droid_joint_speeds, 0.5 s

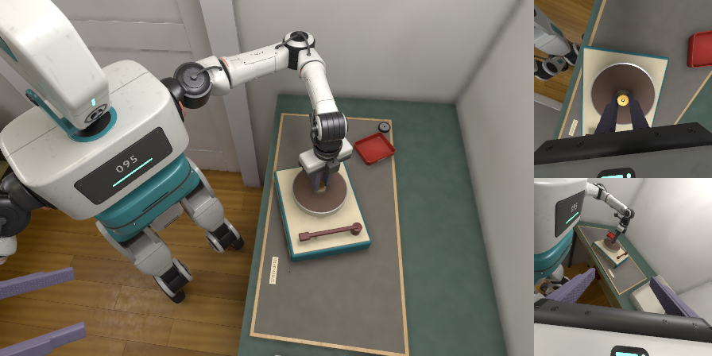R joints 29 59 24 126 -54 92 -40, 326 -211 410, 25 85 -46, 92 -7 38, 128. L joints 62 78 -59 116 -93 96 -162, 378 381 132, 0 0 -100, 30 95 0, 24. Torso joints 366. Base. Camera 642 -14 963, -40 31 -86, 68 73 -6

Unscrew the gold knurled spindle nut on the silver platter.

[-0.01, -0.01, 0.01, 0.00, -0.01, 0.00, 0.00, 0.00, 0.01, 0.01, -0.03, 0.00, 0.00, -0.02, 1.53, 1.00, 0.003, 0.000, 0.000, 0.000]
